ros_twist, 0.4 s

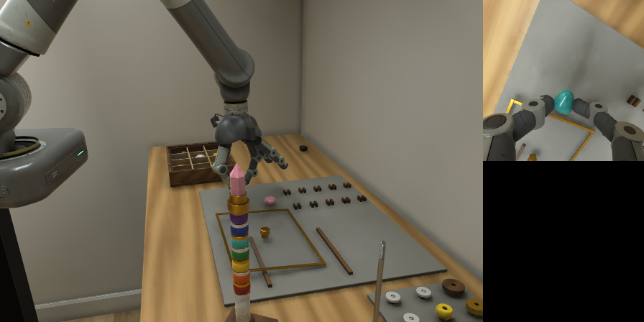R 521 200 87, 1 2 -100, 79 61 2, 22, tips 0 -24 176, 30 126 156, 0 21 176, -30 126 156. Base. Camera 555 -752 486, -3 94 -35, 100 2 -3

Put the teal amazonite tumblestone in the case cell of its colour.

twist: {linear: {x: -0.057, y: 0.202, z: 0.041}, angular: {x: 0.00, y: 0.00, z: 0.31}}
gripper: {position: 0.008}
thumb: {thumb_x: 0.000, thumb_y: 0.000, thumb_z: 0.000}
index: {index_x: 0.000, index_y: 0.000, index_z: 0.000}
middle: {middle_x: 0.000, middle_y: 0.000, middle_z: 0.000}
ring: {ring_x: 0.000, ring_y: 0.000, ring_z: 0.000}
cmd_vel: {linear: {x: 0.000, y: 0.000}, angular: {z: 0.000}}
